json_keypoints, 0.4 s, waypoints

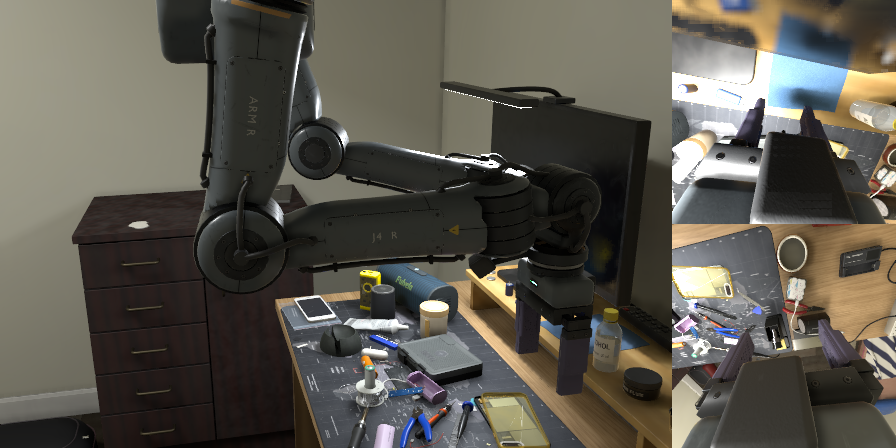R 344 -250 148, 0 0 -100, 0 -100 0, 94. L 556 119 76, 32 1 -95, 1 -100 -1, 52. Base. Camera -54 -927 550, 19 94 -28, 98 -20 -2
{"right": {"points": [344.0, -250.2, 268.1, 344.1, -193.0, 148.2, 344.2, -307.0, 148.0]}, "left": {"points": [517.7, 117.9, 189.8, 556.7, 82.7, 76.0, 556.3, 154.7, 76.4]}, "base": [0.0, 0.0, 0.000]}

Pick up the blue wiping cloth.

{"right": {"points": [344.4, -250.0, 267.9, 344.3, -193.0, 147.9, 344.4, -307.0, 147.9]}, "left": {"points": [538.3, 107.8, 175.1, 579.2, 71.3, 62.5, 579.5, 143.3, 62.3]}}
